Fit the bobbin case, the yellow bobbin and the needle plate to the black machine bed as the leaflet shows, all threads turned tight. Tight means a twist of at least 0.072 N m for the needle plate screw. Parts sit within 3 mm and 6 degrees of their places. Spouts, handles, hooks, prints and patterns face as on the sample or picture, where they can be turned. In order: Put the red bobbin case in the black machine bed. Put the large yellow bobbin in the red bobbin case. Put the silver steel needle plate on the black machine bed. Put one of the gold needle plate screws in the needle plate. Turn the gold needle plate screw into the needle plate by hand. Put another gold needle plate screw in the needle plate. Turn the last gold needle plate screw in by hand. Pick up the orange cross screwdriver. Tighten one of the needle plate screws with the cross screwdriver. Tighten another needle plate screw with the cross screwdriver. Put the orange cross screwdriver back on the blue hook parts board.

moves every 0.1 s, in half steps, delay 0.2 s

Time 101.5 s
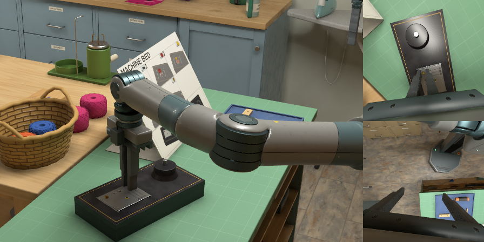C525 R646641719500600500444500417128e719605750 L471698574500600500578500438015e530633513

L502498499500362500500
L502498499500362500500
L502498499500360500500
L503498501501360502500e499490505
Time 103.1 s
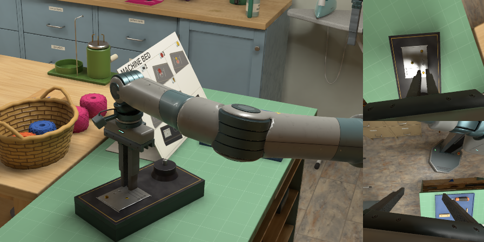C525 R646641719500600500444500417128e719605750 L471698574500600500413500549015e531628514

L502498499500368500485
L502498499500404500500
L503498501499454498500
L504498500499526498500
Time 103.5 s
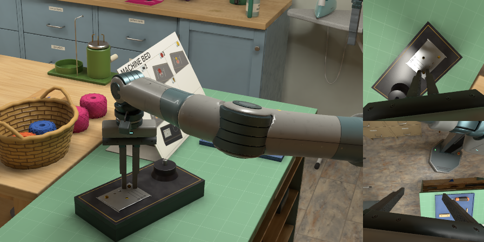C525 R646641719500600500444500417128e719605750 L471698574500600500404500471008e532626514

L503498501500584500500
L503498501500622500500
L504498500500636500500e498508501
L504498500500638500500
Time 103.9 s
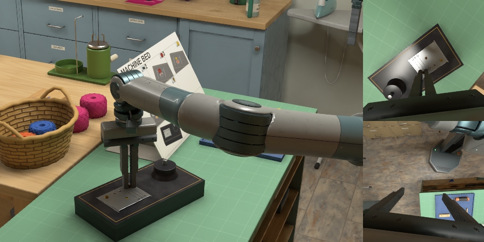C525 R646641719500600500444500417128e719605750 L471698574500600500401500488008e531627514

L504498500500638500500
L504498500500640500500
L503498501502640499500e498508501
L503498501502640499500
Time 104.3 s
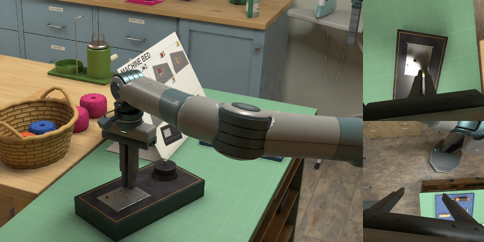C525 R646641719500600500444500417128e719605750 L471698574500600500423500564008e531629514

L503498501500638500500
L503498501500638500500
L504498500500640500500e498506501
L504498500500640500500
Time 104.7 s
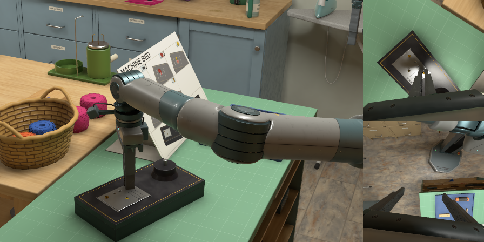C525 R646641719500600500444500417128e719605750 L471698574500600500496500600008e531630514

L504498500500640500500
L503498501500640500500
L503498501499640498500e497504506
L503498501499638498500
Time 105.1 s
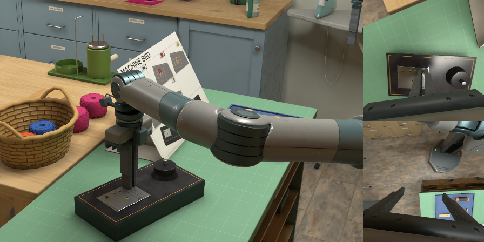C525 R646641719500600500444500417128e719605750 L471698574499600500571501570008e531632513

L503498501500638500500
L503498501500640500500
L504498500502640499500
L504498500502640499500e496504505
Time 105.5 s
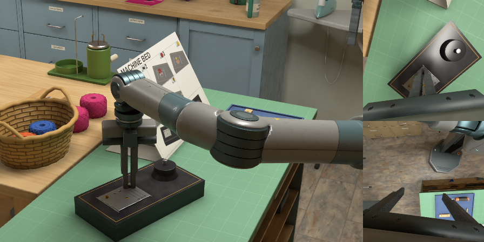C525 R646641719500600500444500417128e719605750 L471698574500600500600500495008e531633513

L504498500500638500500
L504498500500638500500
L503498501500640500500
L503498501499640498500e497504506
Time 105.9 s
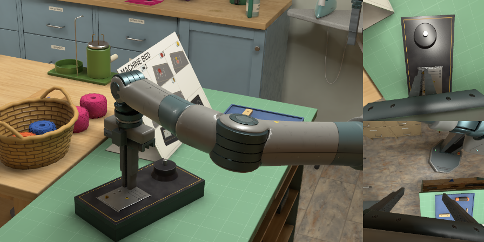C525 R646641719500600500444500417128e719605750 L471698574499600500563500422008e530634513

L503498501499640498500
L503498501500638500500
L503498501500632500500
L504498500500594500500
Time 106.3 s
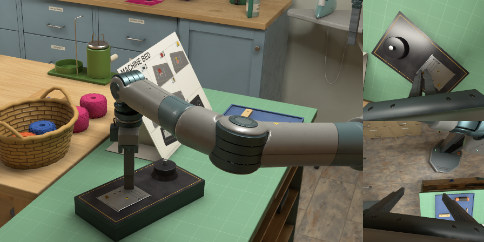C525 R646641719500600500444500417128e719605750 L471698574500600500485500401008e530635513

hold
hold
hold
hold
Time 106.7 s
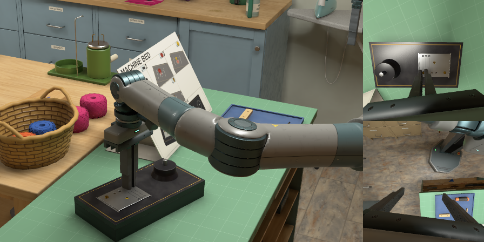C525 R646641719500600500444500417128e719605750 L471698574500600500438500421008e530636513

L503498501500496500510
L503498501500486500508e500492504
L503500501500448500500
L502498499500408500500
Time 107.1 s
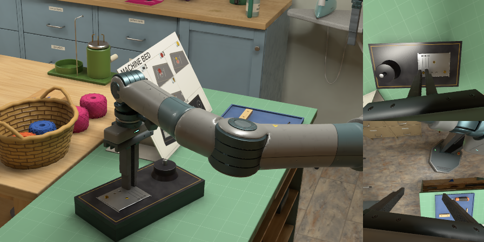C525 R646641719500600500444500417128e719605750 L471698574500600500440500420017e530636513

L502498499500378500500
L502498499500366500500e500492504
L502498499500362500500
L502496499500362500500
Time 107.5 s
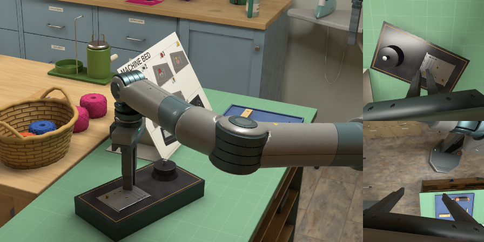C525 R646641719500600500444500417128e719605750 L471699574500600500498500400016e530635513

L503498498500362500500
L502498499500362500500e499492505
L502498499501362502500
L502496499501362502500
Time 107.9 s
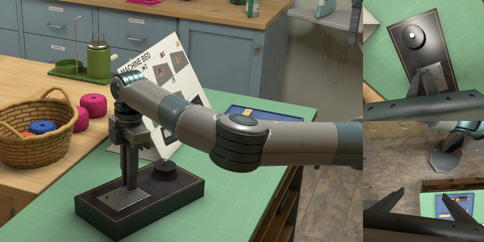C525 R646641719500600500444500417128e719605750 L471699574500600500572499431016e530634513

L503498501500362500500
L502498499500362500500e500492504
L503498501500362500500
L502498499500362500500
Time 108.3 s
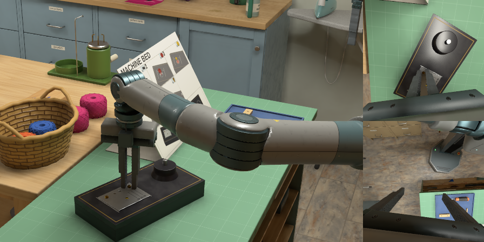C525 R646641719500600500444500417128e719605750 L471699574500600500600500506016e530633513

L503498501500362500500e502490503
L502498499500362500500
L502496499498364501500
L502498499500364500500
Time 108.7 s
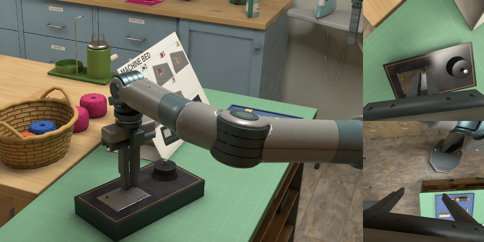C525 R646641719500600500444500417128e719605750 L471699574500600500563500577016e531631513

L503496501500362500500e500490504
L503498501500362500500
L503496501498362501500
L502498499498362501500
